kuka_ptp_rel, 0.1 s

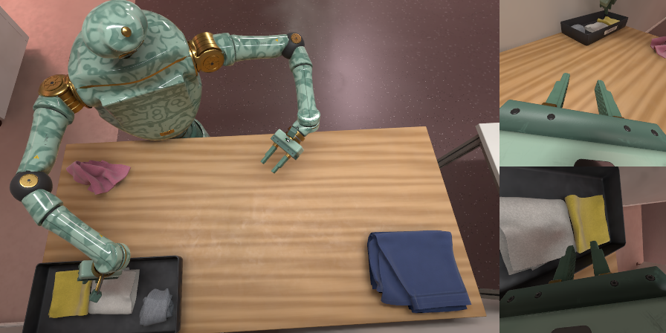R joints 107 24 -119 64 -145 115 13, 628 -354 136, 5 -67 -74, -22 -73 65, 26. L joints 15 82 -17 104 165 -56 -80, 478 322 179, 40 -85 -35, -92 -37 -16, 44. Torso joints 278. Base. Camera 798 130 1108, -34 12 -93, 35 94 0

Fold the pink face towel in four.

R: PTP_REL {A1 1.30, A2 2.13, A3 1.06, A4 4.34, A5 1.60, A6 1.28, A7 0.61}
R: GRIP(27.3)
L: PTP_REL {A1 0.06, A2 -0.05, A3 -0.03, A4 -0.04, A5 -0.04, A6 -0.04, A7 0.05}
